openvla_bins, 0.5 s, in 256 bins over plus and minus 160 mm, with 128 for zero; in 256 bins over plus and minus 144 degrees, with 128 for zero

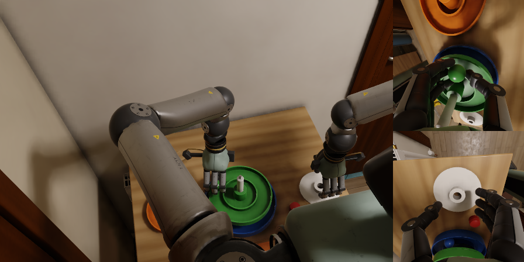R 397 156 1146, 8 60 80, 21 77 -60, 66, tips 0 -42 145, 23 41 146, 0 41 146, -23 41 147. L 61 162 1123, 5 79 61, 16 -61 78, 31, tips 0 22 145, 23 -15 145, 0 -26 147, -23 -15 145. Base. Camera 1101, -8 -60 -80

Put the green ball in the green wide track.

128 128 128 128 128 128 133 128 128 128 128 128 128 128 128 128 128 128 128 130 136 138 128 128 128 32 128 128 128 128 128 128 128 129 127 128 128 128 128 128 128
